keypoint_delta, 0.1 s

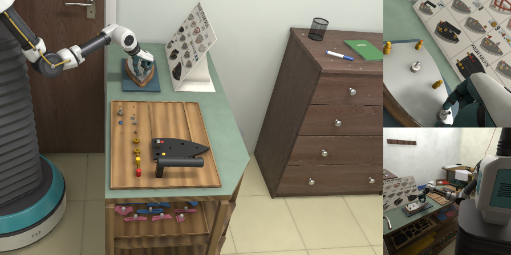R -101 923 1548, 0 100 0, 79 0 62, 11, tips 15 28 125, 15 64 125, 7 45 63, -10 43 56, -22 42 51. Base. Camera 979, 8 61 79, 99 -13 0

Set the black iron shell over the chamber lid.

R500480500497500497503500503t500500500i499500500m500500500r500499500l501500500 B500500500
